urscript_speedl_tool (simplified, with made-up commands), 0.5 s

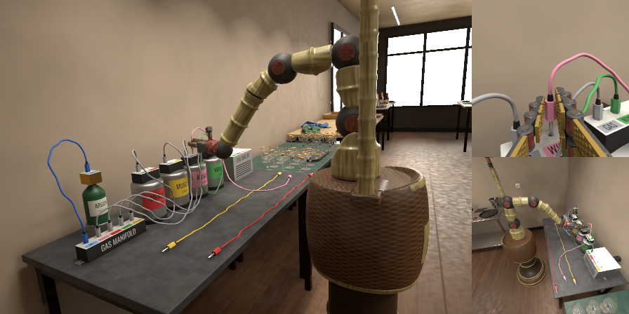R -228 241 1518, -57 1 82, 82 0 57, 16. Base. Camera 1265, -1 21 98, 100 6 0

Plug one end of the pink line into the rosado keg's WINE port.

speedl(in_tool([-0.054, 0.001, -0.002, 0.00, -0.02, 0.00]), a=5)
rq_move(255)
set_base([0.000, 0.000, 0.000])
